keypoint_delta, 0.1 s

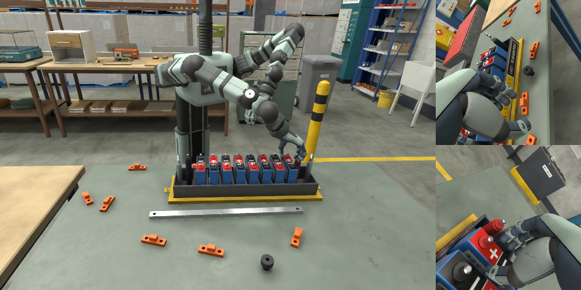R 257 442 744, 3 100 1, 100 -3 8, 35, tips 13 15 104, 19 63 106, 3 63 106, -11 63 102. L 151 394 954, 0 100 -1, 71 1 70, 33, tips 13 -16 104, 18 -62 105, 3 -62 105, -10 -63 102. Base. Camera 572, 1 47 88, 100 -2 0

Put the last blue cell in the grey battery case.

R499468501505499500496500499t499500500i499499499m500499499r501499500 L500500500503500504496499498t500500500m500500500r500500500
